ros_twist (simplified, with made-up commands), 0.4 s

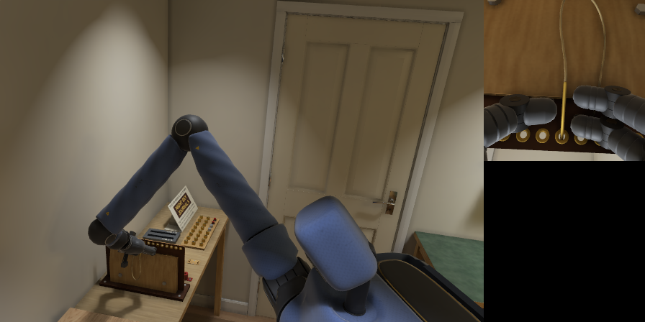R 468 -846 199, -31 -67 -67, 91 -42 0, 13, tips 0 -18 159, 15 17 160, -15 17 160. Base. Camera 442 475 1073, -26 -91 -33, -97 25 7

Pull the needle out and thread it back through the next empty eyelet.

twist: {linear: {x: 0.021, y: 0.047, z: -0.044}, angular: {x: 0.12, y: -0.05, z: 0.00}}
gripper: {position: 0.013}
thumb: {thumb_x: 0.000, thumb_y: 0.000, thumb_z: 0.000}
index: {index_x: 0.000, index_y: 0.000, index_z: 0.000}
middle: {middle_x: 0.000, middle_y: 0.000, middle_z: 0.000}
cmd_vel: {linear: {x: 0.000, y: 0.000}, angular: {z: 0.000}}
